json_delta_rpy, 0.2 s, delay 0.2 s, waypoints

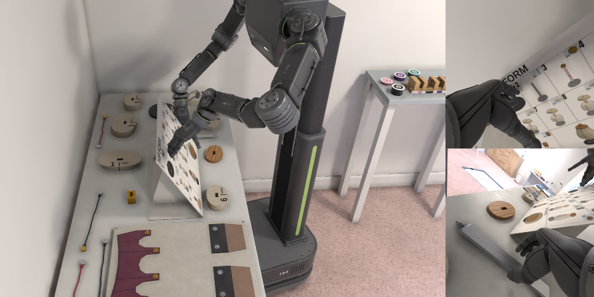R 329 -216 32, -5 1 -100, 22 98 0, 33, tips 12 17 105, 18 62 105, 3 63 105, -10 63 102, -23 65 92. L 446 148 235, 0 0 -100, -100 0 0, 81, tips 13 10 103, 18 -89 104, 3 -90 105, -11 -90 102, -24 -88 86. Base. Camera 773 1267 1124, -31 -74 -60, -93 36 4

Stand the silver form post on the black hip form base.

{"right": {"position": {"x": -1.1, "y": -0.7, "z": -5.0}, "rotation": {"roll": 0.1, "pitch": 0.4, "yaw": -0.1}, "grip": 0.44, "thumb": {"thumb_x": 0.1, "thumb_y": -0.2, "thumb_z": 0.0}, "index": {"index_x": 0.0, "index_y": 1.0, "index_z": 0.0}, "middle": {"middle_x": 0.0, "middle_y": 0.5, "middle_z": 0.5}, "ring": {"ring_x": -0.1, "ring_y": 0.7, "ring_z": 0.0}, "little": {"little_x": 0.1, "little_y": 0.3, "little_z": 0.0}}, "left": {"position": {"x": 0.3, "y": 0.7, "z": -0.3}}, "base": {"forward": -0.2, "left": -0.2, "turn_left": 0.0}}
